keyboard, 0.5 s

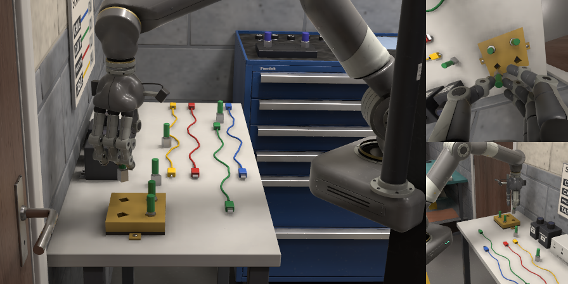R -175 565 1390, 1 100 0, -32 0 -95, 11, tips 0 -15 175, 30 28 178, 0 20 176, -30 28 178. Base. Camera 1553, 1 36 93, 100 -3 0

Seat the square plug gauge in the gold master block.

> d1 f44 w2 k1 e2 x11
